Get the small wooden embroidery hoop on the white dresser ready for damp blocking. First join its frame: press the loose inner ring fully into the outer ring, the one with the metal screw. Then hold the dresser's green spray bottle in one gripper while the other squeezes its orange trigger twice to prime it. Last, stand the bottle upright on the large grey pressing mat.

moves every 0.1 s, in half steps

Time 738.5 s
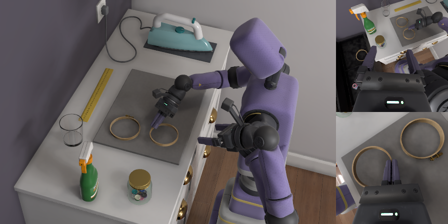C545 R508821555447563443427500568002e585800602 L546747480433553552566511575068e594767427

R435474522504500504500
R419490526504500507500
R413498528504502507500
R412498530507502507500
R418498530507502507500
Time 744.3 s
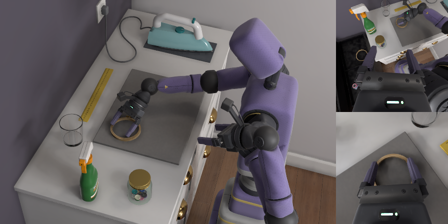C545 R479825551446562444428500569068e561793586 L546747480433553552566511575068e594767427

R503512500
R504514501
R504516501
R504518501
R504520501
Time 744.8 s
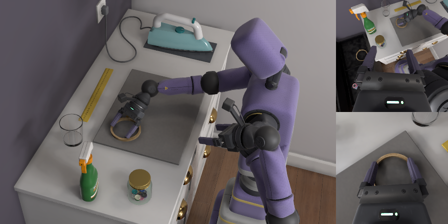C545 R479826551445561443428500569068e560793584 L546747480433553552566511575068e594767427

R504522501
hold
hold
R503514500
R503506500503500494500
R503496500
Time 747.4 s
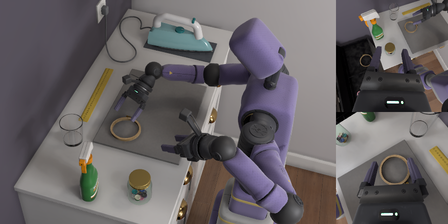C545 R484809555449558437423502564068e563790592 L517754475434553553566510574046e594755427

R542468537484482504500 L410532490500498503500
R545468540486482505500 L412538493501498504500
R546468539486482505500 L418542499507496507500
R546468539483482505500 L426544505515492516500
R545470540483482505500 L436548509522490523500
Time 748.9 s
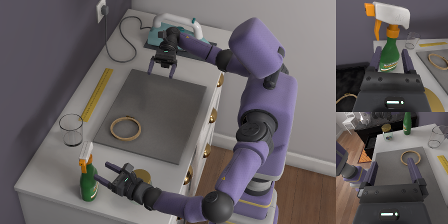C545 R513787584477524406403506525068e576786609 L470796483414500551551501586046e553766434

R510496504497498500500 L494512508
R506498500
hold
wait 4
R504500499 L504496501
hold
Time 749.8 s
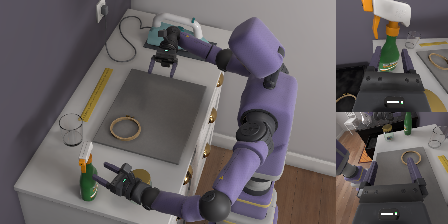C545 R514786584478523405403506524068e576786609 L469797484414500551551500586046e552767435

hold
L489498511e490516510
L471498519501498501500e476522521
L461498524
L459496526
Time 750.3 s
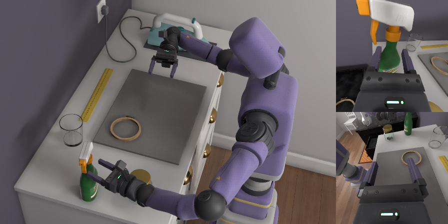C545 R514786584478523405403506524068e576786609 L463797487414499550550500586046e548770438

L464496524
L473496518
L487498510
hold
hold
L503498500500500500460
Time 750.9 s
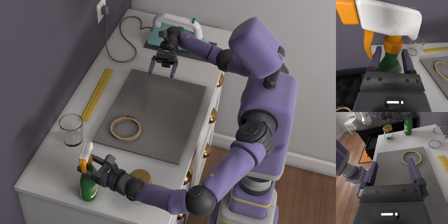C545 R514786584478523405403506524068e576786609 L457797491414499550550500586046e543773443

L503498500500500500460
L504498501500500500460
L504496501500500500460
L504496501500500500470
hold
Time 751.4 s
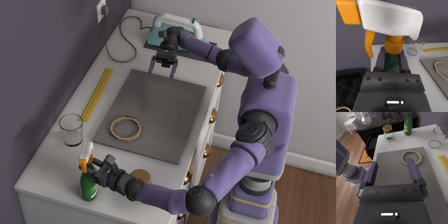C545 R514787584478523405403506524068e576786609 L457797491414500550550500586028e543773443

hold
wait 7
R504496496500498500500 L511480509500502500500
R504494493499496501500 L521462519500506500500
R506492492496496501500 L534442532500512500500
R507492490494494503500 L545434546501516501500
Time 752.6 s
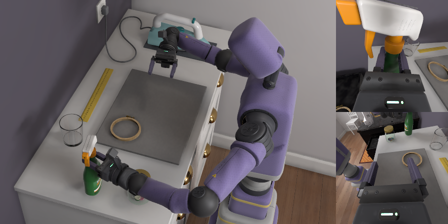C545 R514786583480521404403506522068e575786608 L460790494416501554554499584028e545770440

R507490490494492503500 L552446553500524503500
R507488487494492503500 L553466554500532503500
R506486483491492503500 L556482557501536501500
R507484482490490504500 L559492560501536501500
R507484482490488504500 L561496560499536501500
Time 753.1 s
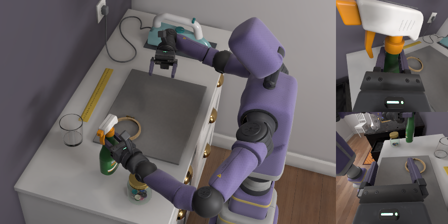C545 R514783579487514402401505513068e573786606 L474783509435500576576499565028e547767438

R507486482490488504500 L563496562499536501500
R507486479490490504500 L563498562500536500500
R507486479490490504500 L564498560501536501500
R507488482491488503500 L563498559501536501500
R507490479491488503500 L563498559500536500500
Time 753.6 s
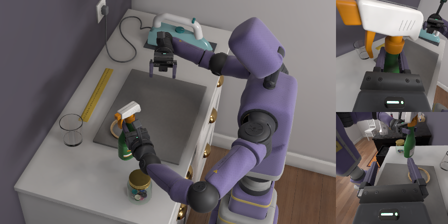C545 R515779574498505400400502502068e569786603 L490783525463499593593499537028e543765441

R507490476493490504500 L564498557499536501500
R506490472493494504500 L564496557499536501500
R506490466 L563496556500536500500
R508494462 L564498555500536500500
R508498465 L564498555500536500500
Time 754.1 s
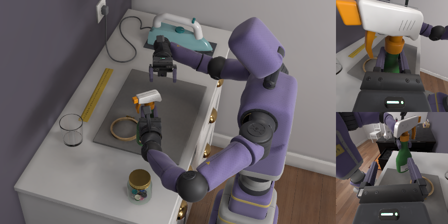C545 R516777565503500400400500497068e568789600 L506783540495500600600499505028e536763448

R505498470 L563498553500536500500e461484555
R505500476 L560498550500534500500e464478555
R506500480 L555498545499532501500
R504500485 L541498533499524501500
R503498489 L528496520501514501500
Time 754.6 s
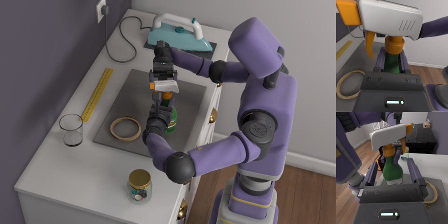C545 R516778559503500400400500497068e569792599 L520783553524500597597499476028e529759460

L517496509501508501500
L508498503500504500500
R504500499 L503498500
hold
hold
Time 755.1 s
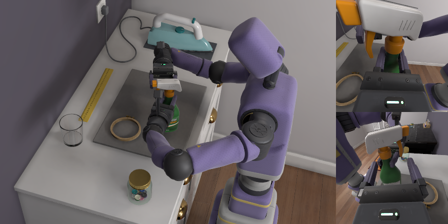C545 R516778559503500400400500497068e569792598 L522783555528500596596500472028e528759461

hold
hold
hold
L503498497
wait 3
R507498482503502500500
R509496466503506500500
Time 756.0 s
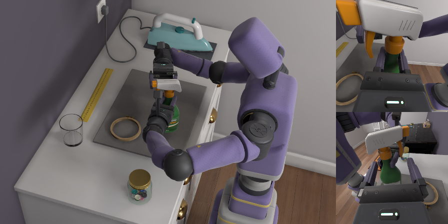C545 R516778558503500400400500497068e570793598 L522783554528500596596500472028e528759461

R508498459
R506498460e493512479
R503498463 L501498499
R503500469
R503500483
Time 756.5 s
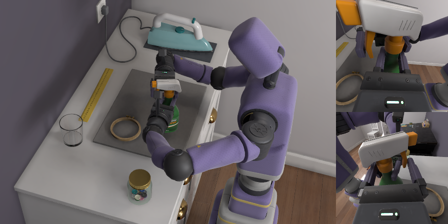C545 R517778547500501400400500500068e570797595 L521783554528500596596500472028e528759461

R503498494
hold
R504498499500500500474
hold
hold
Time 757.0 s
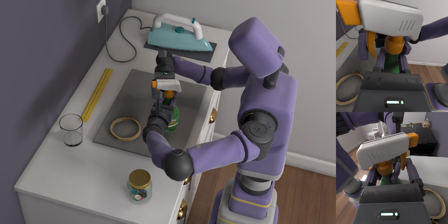C545 R517778546501501400400501499055e570797594 L521783554527500596596500473028e528759461

R501498501
R501498501501500501515
hold
hold
hold
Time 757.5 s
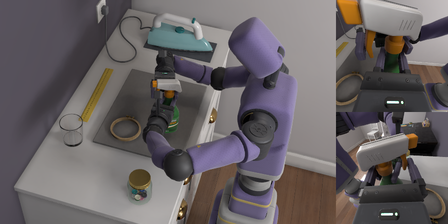C545 R517777546500502400400500500068e570797595 L522783554528500596596500472028e528759461

hold
R503500500500500500474
hold
hold
hold
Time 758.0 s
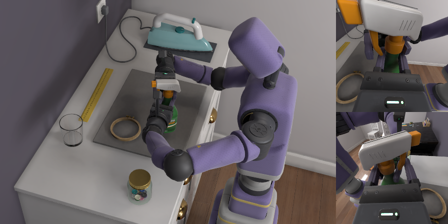C545 R517778546500502400400501500053e570797595 L521783554527500596596500473028e528759461

R500498500499500501515
hold
hold
R504498499501500501500
R504498501
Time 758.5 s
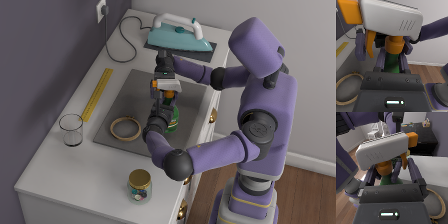C545 R517778546501502400400500499068e570797594 L521783554528500596596500472028e528759461

R504498513
R504498527
R504496541
R504496550
R504498541
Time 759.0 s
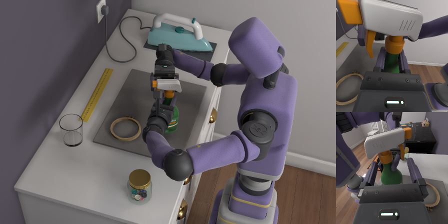C545 R517777555500502400400500500068e570794598 L522783554528500596596500472028e528759461

R505498528
R504498513
hold
hold
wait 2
R503492517 L503510500
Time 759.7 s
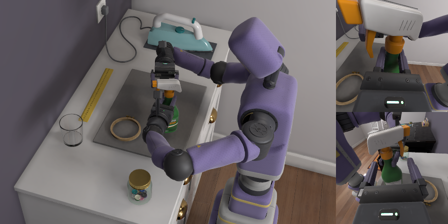C545 R517777559501502400400500499068e571793599 L522783554528500596596500472028e528759461

R504486538 L501524499500500497500
R503480558 L500532500
R503478569 L501532501
R505480559 L503524500
R505486537 L503516497
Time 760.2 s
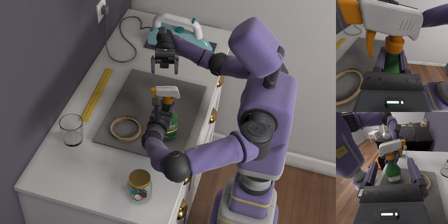C545 R517773574500502400400500500068e569786603 L521791555528500596596498472028e527764463

R504492516 L503512497
L503510497
hold
R506498497
L503500500
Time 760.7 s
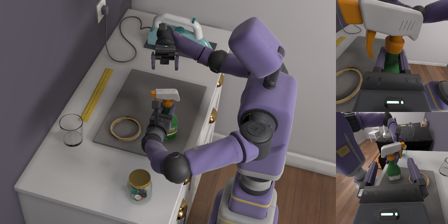C545 R517772577501502400400500499068e568784604 L521794554528499596596499472028e527765464

hold
hold
hold
L503496500
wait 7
L504498499500500500518
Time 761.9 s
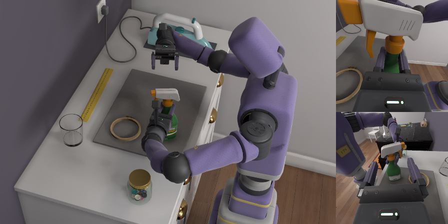C545 R517772577501502400400500499068e568784604 L521794554528500596596498472028e527765464

hold
hold
hold
L500500494
L496500479
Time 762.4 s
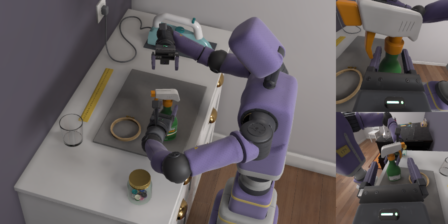C545 R517772577501502400400500499068e568784604 L521794554528500596596498472046e527765464

L491500459
L484500435
L479498418
L477486416
L480476425
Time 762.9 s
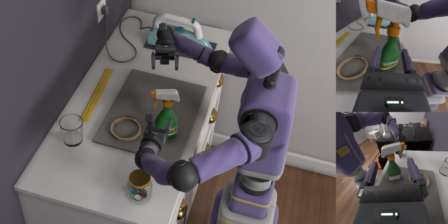C545 R517772577501502400400500499068e568784604 L516793536527500596596498473046e532762453

L487476443
L493482465
L499490484
hold
hold
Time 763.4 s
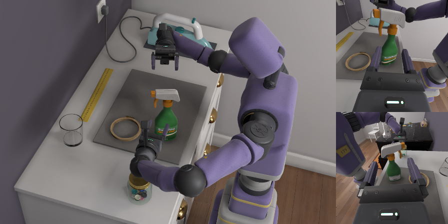C545 R517772577501502400400500499068e568784604 L513789528528500596596498472046e535759449

hold
L503498500
hold
hold
hold
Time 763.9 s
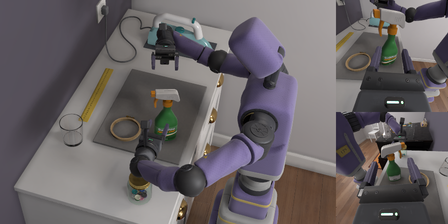C545 R517772577501502400400500499068e568784604 L513789528528500596596498472046e535759449

hold
hold
hold
hold
hold
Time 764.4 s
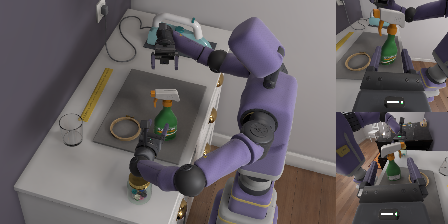C545 R517772577501502400400500499068e568784604 L513789528528500596596498472046e535759449

done
